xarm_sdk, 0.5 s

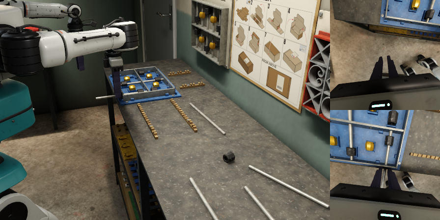R 552 -66 30, 0 0 -100, -65 -76 0, 19. L 625 217 81, 0 0 -100, -42 -91 0, 17. Base. Camera -388 -918 552, 75 49 -43, 54 -84 -2
right.set_servo_cartesian([552.2, -66.2, 30.3, 179.8, -0.2, -40.7])
right.set_gripper_position(129)
left.set_servo_cartesian([624.7, 216.8, 81.4, -179.9, 0.3, -24.6])
left.set_gripper_position(111)
base.move(0.0, 0.0, 0.0)

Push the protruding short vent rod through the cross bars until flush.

right.set_servo_cartesian([503.6, -23.7, 45.9, 179.7, -0.3, -40.8])
right.set_gripper_position(3)
base.move(0.1, 0.0, 0.0)
